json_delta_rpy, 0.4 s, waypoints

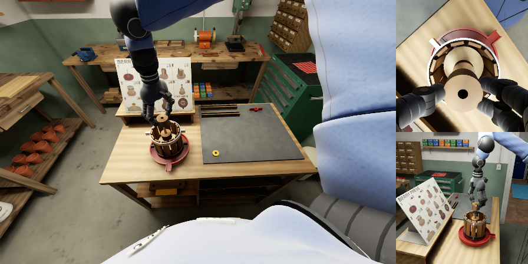R 586 65 1133, 0 -1 -100, -65 76 -1, 41, tips 0 -32 176, 15 32 178, -15 30 178. Base. Head -10 50. Camera 132 -15 1544, 63 -12 -77, -18 -98 0

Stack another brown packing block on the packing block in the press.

{"arm": {"position": {"x": -1.0, "y": 1.7, "z": -2.6}, "rotation": {"roll": 0.5, "pitch": 0.3, "yaw": 0.0}, "grip": 0.17, "thumb": {"thumb_x": 0.0, "thumb_y": 10.0, "thumb_z": -2.4}, "index": {"index_x": 0.0, "index_y": -9.2, "index_z": -2.1}, "middle": {"middle_x": 0.0, "middle_y": -7.3, "middle_z": -1.5}}, "base": {"forward": 0.0, "left": 0.1, "turn_left": 0.0}}
